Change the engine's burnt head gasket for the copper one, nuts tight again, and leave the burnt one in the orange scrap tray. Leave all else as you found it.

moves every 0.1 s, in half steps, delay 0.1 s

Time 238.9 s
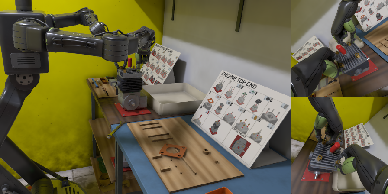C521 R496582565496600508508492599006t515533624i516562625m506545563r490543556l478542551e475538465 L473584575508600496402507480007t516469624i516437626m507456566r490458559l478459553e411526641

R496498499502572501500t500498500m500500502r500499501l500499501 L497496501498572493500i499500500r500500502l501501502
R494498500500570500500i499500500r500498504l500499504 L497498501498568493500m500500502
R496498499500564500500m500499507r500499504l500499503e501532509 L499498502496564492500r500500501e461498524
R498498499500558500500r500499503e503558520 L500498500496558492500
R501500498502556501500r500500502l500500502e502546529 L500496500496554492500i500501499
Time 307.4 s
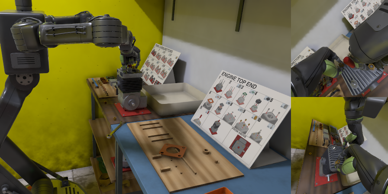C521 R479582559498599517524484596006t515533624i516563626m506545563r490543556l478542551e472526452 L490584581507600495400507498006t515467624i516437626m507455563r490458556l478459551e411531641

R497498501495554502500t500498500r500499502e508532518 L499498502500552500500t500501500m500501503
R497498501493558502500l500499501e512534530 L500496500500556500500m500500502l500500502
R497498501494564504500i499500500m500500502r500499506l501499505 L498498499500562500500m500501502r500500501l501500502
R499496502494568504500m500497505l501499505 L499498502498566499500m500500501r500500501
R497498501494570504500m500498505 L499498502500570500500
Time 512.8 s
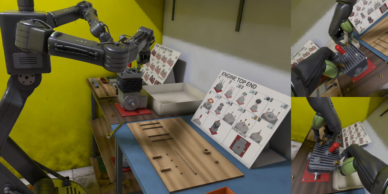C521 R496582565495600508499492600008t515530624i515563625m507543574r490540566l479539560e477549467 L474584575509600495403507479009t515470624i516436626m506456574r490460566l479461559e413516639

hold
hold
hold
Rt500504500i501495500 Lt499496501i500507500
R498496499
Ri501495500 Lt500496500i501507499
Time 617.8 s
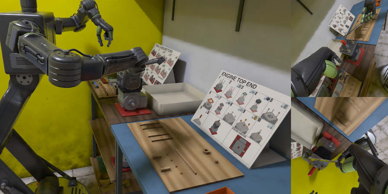C521 R486581521475510596508599492000t515540624i517550625m506545563r490543555l478542550e443549418 L450558592500600499404500529011t515472624i515434625m506457574r490460566l479461559e395538663

R489496496500506500500
hold
hold
R500498502
hold
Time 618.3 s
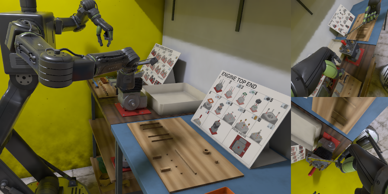C521 R484581520479510597508599491000t515540624i517550625m506545563r490543555l478542550e442549418 L450558592500600499404500529011t515472624i515434625m506457574r490460566l479461559e395538663

R496496501
hold
R498496502
hold
hold
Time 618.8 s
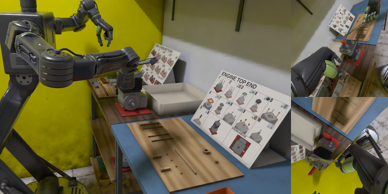C521 R484580521479510597508599491000t515540624i517550625m506545563r490543555l478542550e442549418 L450558592500600499404500529011t515472624i515434625m506457574r490460566l479461559e395538663

hold
R482498499500512500500
R466498498500522500500
R472498497500516500500t504533482i505474486
hold
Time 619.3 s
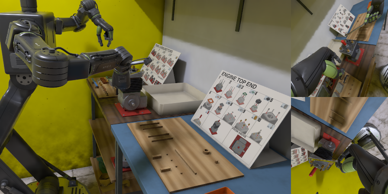C521 R480580521489510599507599490000t515540624i517550625m506545563r490543555l478542550e437547414 L450558592500600499404500529011t515472624i515434625m506457574r490460566l479461559e395538663

hold
R500498500
R496498499500502498500
R480498499500512498500
R465498500500520500500
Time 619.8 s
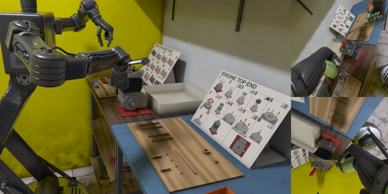C521 R479581521494511599507599490000t516540624i517550625m506545563r490543555l478542550e436547413 L450558592500600499404500529011t515472624i515434625m506457574r490460566l479461559e395538663

R473496501502514500500
R490496500
R498498500500500500500
hold
hold
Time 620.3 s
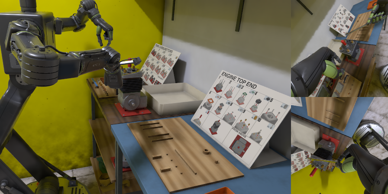C521 R476581521500510599505599490000t516540624i517550625m506545563r490543555l478542550e433546411 L450558592500600499404500529011t515472624i515434625m506457574r490460566l479461559e395538663

R479498502500512500500
R465498504500522500500
R473496501500516498500
R490498500
hold
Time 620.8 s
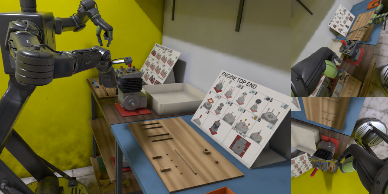C521 R471580521511510599505599489000t516540624i517550625m506545563r490543555l478542550e431545410 L450558592500600499404500529011t515472624i515434625m506457574r490460566l479461559e395538663

hold
hold
hold
R492496501500504500500
R487496502500506500500
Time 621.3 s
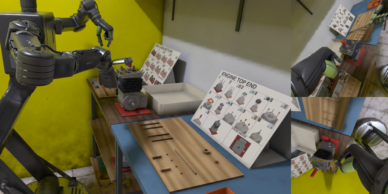C521 R471581521511510599504599489000t516540624i517550625m506545563r490543555l478542550e431545409 L450558592500600499404500529011t515472624i515434625m506457574r490460566l479461559e395538663

R485498504500508500500t505533481
R483498507e498510500
R482498511500504500500e496538501
R484498507500506498500e487558502
R492498497502510498500e479556502
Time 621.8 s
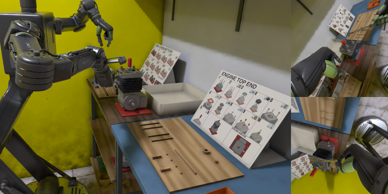C521 R468581523517511598504599489000t516540623i517550625m506545563r490543555l478542550e429552410 L450558592500600499404500529011t515472624i515434625m506457574r490460566l479461559e395538663

R497496493e484534501
hold
hold
R520496489498478502500 L507506493500492498500i500501500
R541494477497456506500 L517514487498486498500t500495499i501504499
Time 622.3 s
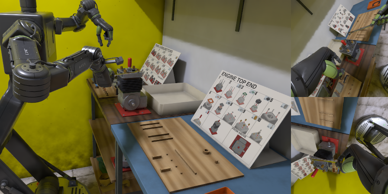C521 R469581521514511598504599488000t516540623i517551625m506545563r490543555l478542550e428556410 L451559591500600499404500527011t515472624i515434625m506457574r490460566l479461559e396539662

R550488472501446508500 L524522480498480498500t500496499i500503499
R549486474501442506500 L531528475498474498500t501489497i502510497m500500498r500500498l500500499
R549486476501440506500 L535532472497470495500t501485495i502515495m500500497r500500497l501500497
R548488480501440506500 L538534470497466495500t501486495i502514495m500500497r500500497
R549490486501442506500 L538534470497466495500t499510503i498491503m500500502r500500502l500500502
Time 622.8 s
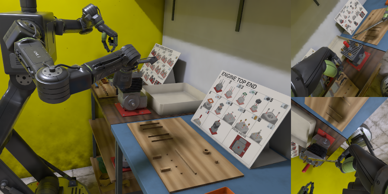C521 R482578514460510591503599490000t516540623i517550625m506545563r490543555l478542550e443561422 L460567584503600497400503501000t516458620i517447621m506457571r490460563l479461557e411543656

R552494495499442506500 L538534470499466496500i498488504m500500502r500500502l500500502
R553496509499446504500 L531528475499472496500m500500502r500500502
R555500524500452500500e583462616 L524522480499478496500m500500501r500500501l500500501
R550502529498458500500e568444613 L517518485499482496500m500500501
R538502527498468500500e551450604 L510512488498486498500e521502481
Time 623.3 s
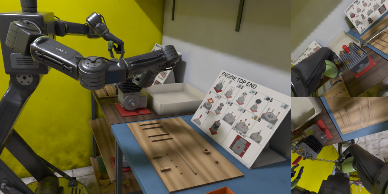C521 R496577515422508562503600492000t516540623i517550625m506545563r490543555l478542550e464554451 L469575577507600497403506477010t515471624i515436625m506457574r490460566l478461560e425548646

R526506527498474500500e538448596 L508508491498490498500e513496486
R521502518498482498500e526446582 L505506493500492498500e512494490
R513496506499492496500e512466547 L503502496e507490495
Rt504532483i505476488 Le499488504
hold
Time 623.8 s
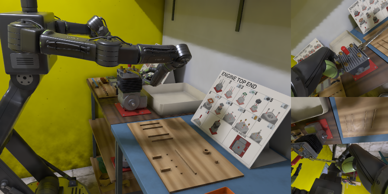C521 R501578519414509550505599491000t516540623i517551625m506545563r490543555l478542550e470544467 L471577576508600497405507471010t515471624i515436625m506456574r490460566l478461560e427545644

Rt503527486i504481491m500501499r500501500
Rt502520492i503487495
Rt501517493i502490496
Rt501518493i502488495 L502504498
Rt501519492i500487495 L511516494498500500500
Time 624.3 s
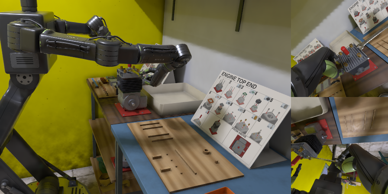C521 R501578519414509550506599491000t516540624i518552625m506546562r490544555l478542550e470544467 L471577576508600497405507471010t515471624i515436625m506456574r490460566l478461560e427545644

Rt501518493i501487495 L516526491
Rt501519492 L509530493
Rt501517493i502488495 L500524498
L496512499
Ri502489496
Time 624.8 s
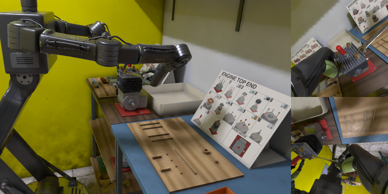C521 R501578519414509550506599491000t516540624i517552625m506546562r490544555l478542550e470544467 L474584575508600496405507471010t515471624i515436625m506456574r490460566l478461560e427549643

hold
hold
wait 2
L498496500
hold
hold
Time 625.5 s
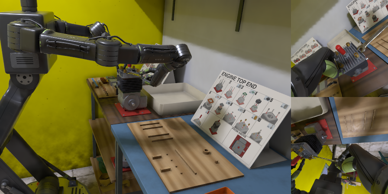C521 R501578519414509550506599491000t516540624i517552626m506546562r490544555l478542550e470544467 L474584575508600496405507471010t515471624i515436625m506456574r490460566l478461560e427549643

Lt500496500i500503500
Lt500494500i500504500
Li500504500
Lt500495500i500505500
L498498500t500495500i501505500
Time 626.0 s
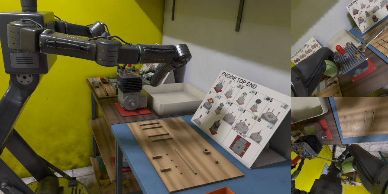C521 R501578519414509550506599491000t516540624i517552626m506546562r490544555l478542550e470544467 L474584575508600496405507471003t515466625i515439626m506456574r490460566l478461560e427549643

Lt500499500i500501500
Lt501495498i501505498r500500499l501500499
Lt501490496i502510496m500500497r500500497l501500497
Lt501487495i502513495
Lm500500497r500500497l501500497
L498498498500502500500m500500497r500500497l501500497
L498498498500514500500m500500497r500500497
L498496500500530500500m500500497r500500497l500500498
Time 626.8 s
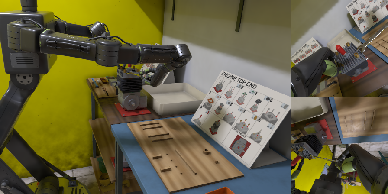C521 R501578519414509550506599491000t516540624i517552626m506546562r490544555l478542550e470544467 L474584575508600496404507473000t515464624i516441625m506456570r490460561l479461555e426549644

L498498500501556496500m500500497r500500497l500500498
L496498501499582492500
L496498501498588489500m500500497r500499498l500499498e417490559
L496498501496584489500e432480543
L498498500495578491500m500500497
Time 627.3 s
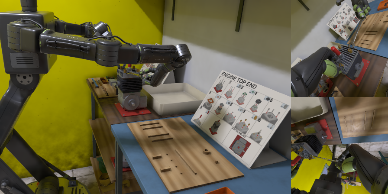C521 R501578519414509550506599491000t516540624i517552626m506546562r490544555l478542550e470545467 L474584575509599491407512535000t515464624i516441625m506456566r491460558l479460552e409546657

L500498500495568493500r499499499l500499499
L500496500495550495500
L500496498496526497500i502513496m500499499r499499499l500499499
hold
hold
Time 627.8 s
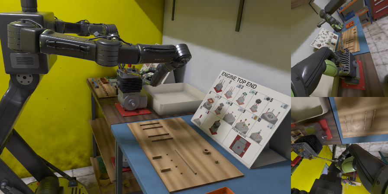C521 R501578519414509550506599491000t516540624i517552626m506546562r490544555l478542550e470544467 L474584575508598483433518572001t517464624i516441625m506455563r490459557l478459551e405546659

Lr500498499
Lt499494498i501507498r500499500
Lt500499500i500501500r500501500
Lt500502500i500498500
Lt500503500i499496500r500501500
Lt500503500i500496500
hold
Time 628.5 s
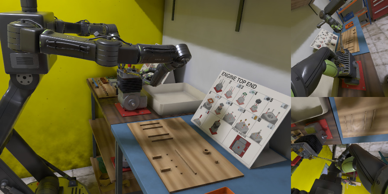C521 R501578519414509550506599491000t516540624i517552626m506546562r490544555l478542550e470544467 L474584575508598483433518572007t517468624i515437626m506455563r490459556l478459551e405546658

Lm500500501r500500501l500500501
Lt499502500m500499504r500500503l500500503
Lt499502500m500501507r500501503l500501503
Lm500501504r500501506l501502505
L498492500t499501500m500501506l500501503
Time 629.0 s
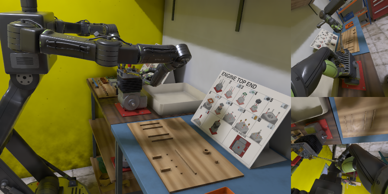C521 R501578519414509550506599491000t516540624i517552626m506546562r490544555l478542550e470544467 L474584575508598483433518572010t516470624i516436626m506456569r490460560l478460554e405546658

L498476502500498500500t499501500m500501504l500500503
L506466511504488503500m500501504r500500502l500500502e509478497
L523470532508472510500m500500502r500500502e513474496
L541478542508460512500m500500502r500500502l501500501e522480490
L559486533507452509500l501500501e533486485
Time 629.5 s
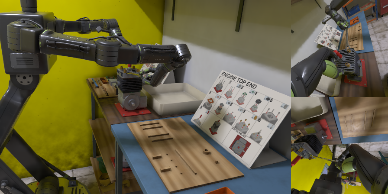C521 R501578519414509550506599491000t516540624i517552626m506546562r490544555l478542550e470544467 L479578581505599488420511558010t515471624i516436626m507457573r490460565l478460558e407541658

L564492517505452507500r500500501
L554494505504462503500
L535496498502476498500l500501501
L513498498500490498500
L500498500
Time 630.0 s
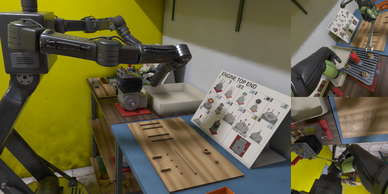C521 R501578519414509550506599491000t516540624i517552626m506546562r490544555l478542550e470544466 L491577584505600492406507533010t515471624i516436626m507457574r490460566l479461559e416540653

hold
hold
hold
L498498498
L496500497
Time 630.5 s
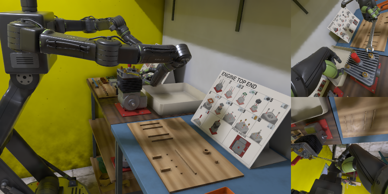C521 R501578519414509550506599491000t516540624i517552626m506546562r490544555l478542550e470544467 L492577584505600492406507533010t515471624i516436626m507457574r490460566l479461560e416540653

L494512489
L489526482502500500500
L491530484
L495528493
L496518497
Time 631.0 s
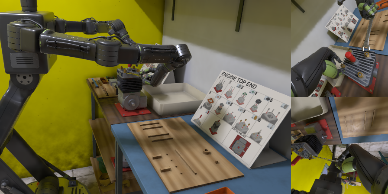C521 R501578519414509550506599491000t516540624i517552626m506546562r490544555l478542550e470544467 L490583581505600493406507533010t515471624i516436626m507457574r490460566l479461560e416543653

hold
hold
hold
Lt500496500i500506500
hold
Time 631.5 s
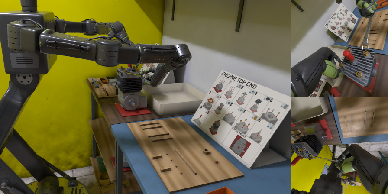C521 R501578519414509550506599491000t516540624i517552626m506546562r490544555l478542550e470544467 L490584581505600493406507533009t515470624i516437626m507457574r490460566l479461560e416543653

Lt500496500i501507499
Lt500496500i500502499
Lt500496500
Lt500496500
Lt500498499i501505499
Lt501494498i502510497m500500497r500499498l500499498
Lt501489496i503515495r500500497l501500497
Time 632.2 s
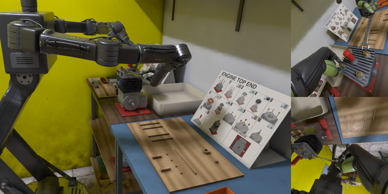C521 R501578519414509550506599491000t516540624i517552626m506546562r490544555l478542550e470544466 L490584581505600493406507533001t515465624i516440626m507457574r490460565l479461559e416543653

Lm500500497r500500497l501499497
Lm500500497r500500497l501499497
L496498499500502500500m500500497r500500497
L498498500500510500500m500500497r500500497l500500498
L498496500500526500500m500500497r500500497l500500498
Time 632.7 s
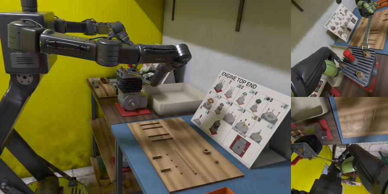C521 R501578519414509550506599491000t516540624i517552626m506546562r490544555l478542550e470544466 L490584582505600493407507536000t515464624i517441625m507457569r490460561l479460555e416543653

L498498500500544500500
L498498500500562500500m500500497r500499497l500499498
L498498500500574500500
L498498498500582500500m500500497l500499498
L498498498500584500500
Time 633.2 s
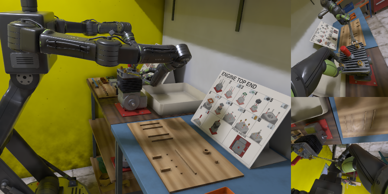C521 R501578519414509550506599491000t516540624i517552626m506546562r490544555l478542550e470544466 L490585582499600492443506582000t516464624i517441625m507456565r490459557l478459552e419545651

L498498498500588500500m500499498r500499499l500499499
L498498498500594500500e569502439
L498498498500588500500
L496498497500572500500r499498499
L496498499500546500500
